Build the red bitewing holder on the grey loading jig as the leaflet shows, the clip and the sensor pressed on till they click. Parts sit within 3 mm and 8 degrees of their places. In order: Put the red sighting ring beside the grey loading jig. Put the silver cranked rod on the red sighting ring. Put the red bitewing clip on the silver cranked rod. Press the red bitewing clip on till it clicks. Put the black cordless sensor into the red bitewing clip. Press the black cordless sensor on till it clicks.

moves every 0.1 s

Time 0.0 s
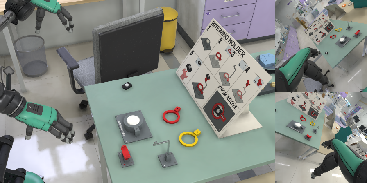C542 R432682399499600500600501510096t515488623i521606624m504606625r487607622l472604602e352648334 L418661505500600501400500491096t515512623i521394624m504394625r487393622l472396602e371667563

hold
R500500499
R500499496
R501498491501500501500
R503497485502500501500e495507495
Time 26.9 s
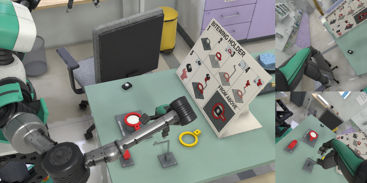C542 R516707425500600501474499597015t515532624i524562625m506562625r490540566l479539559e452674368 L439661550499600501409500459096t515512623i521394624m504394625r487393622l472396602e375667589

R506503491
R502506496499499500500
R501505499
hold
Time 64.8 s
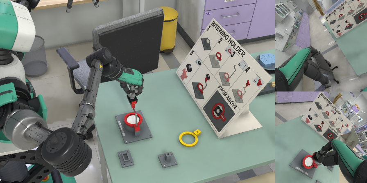C542 R489702465502600500594498535000t515542624i525548625m506547623r490540561l479540556e453665372 L438661550500600501409500459096t515512623i521394624m504394625r487393622l472396602e375667589

hold
Rr500501500
Rl500500501
R501506498
R502503498
R502500498e498497500
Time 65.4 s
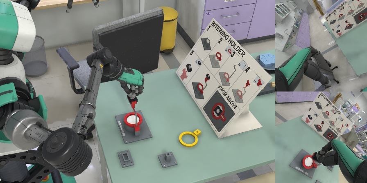C542 R489702465501600500594499535000t515541624i524547625m506547624r490541561l478540555e453665372 L439661550500600501409500459096t515512623i521394624m504394625r487393622l472396602e375667589

R501497499
R500493499t500506498i498500499
R500486500
R499477498t501505498i500502500m500501500r500500501
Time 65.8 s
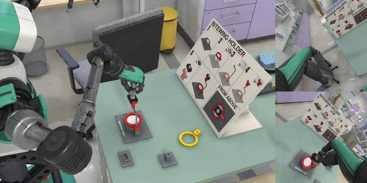C542 R490697464501600500594499535000t515540624i523548625m506548624r490541561l478540556e452664372 L439661549500600501409500459096t515512623i521394624m504394625r487393622l472396602e375667589

R500467494t501495500i502510501m501510501r500500502l500500501
R503462485t500484500i502520501m501519501r499500503l500500502
R506462472t500479501i500519500m500522501r499500503
R507468463i500518499m500517500r500500502l500500502e493516486
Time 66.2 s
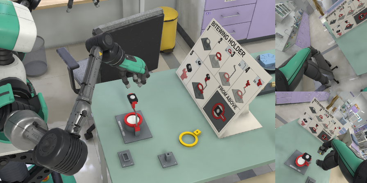C542 R491682456501600500594499535028t515524625i524567626m506569625r490541564l478540557e449663370 L439661550499600501409500459096t515512623i521394624m504394625r487393622l472396602e375667589

R507477460i499510500r500500502
R507486464
R506491475r500499501l501499501
R503494485
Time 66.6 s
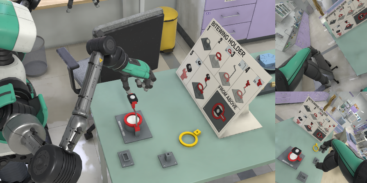C542 R494676443501600500594499535040t515519625i524574626m507575625r490540566l478540559e446670364 L439661549499600501409500459096t515512623i521394624m504394625r487393622l472396602e375667589

R501498494
hold
hold
hold
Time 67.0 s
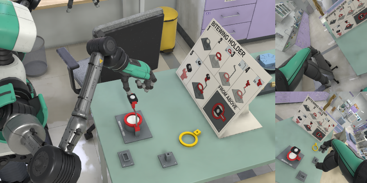C542 R494676442501600500594499535040t515519625i524574626m507575625r490540566l479539559e446670364 L439661550499600501409500459096t515512623i521394624m504394625r487393622l472396602e375667589

hold
hold
hold
hold
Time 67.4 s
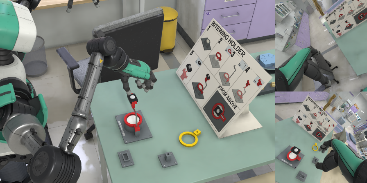C542 R494676442501600500594499535040t515519625i524574626m507575625r490540566l479539559e446670364 L439661550499600501409500459096t515512623i521394624m504394625r487393622l472396602e375667589

done
